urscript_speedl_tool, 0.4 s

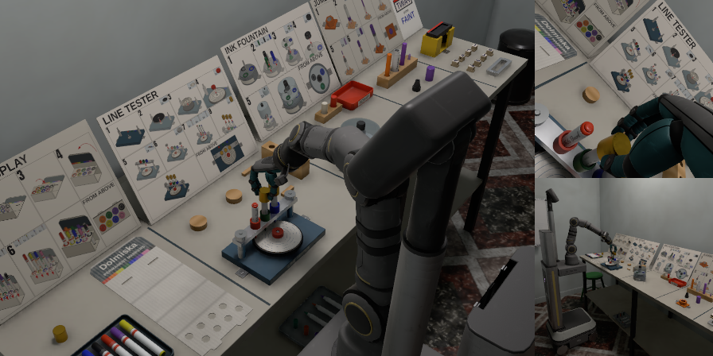R -12 923 1110, 0 100 0, -77 0 64, 20, tips 14 22 105, 20 55 105, 6 54 105. Base. Camera 1920, 0 62 78, 100 1 0

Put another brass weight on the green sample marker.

speedl(in_tool([0.000, 0.000, 0.005, 0.00, 0.00, 0.00]), a=5)
rq_move(237)
set_thumb([0.000, 0.000, 0.000])
set_index([0.000, 0.000, 0.000])
set_middle([0.000, 0.000, 0.000])
set_base([0.000, 0.000, 0.000])
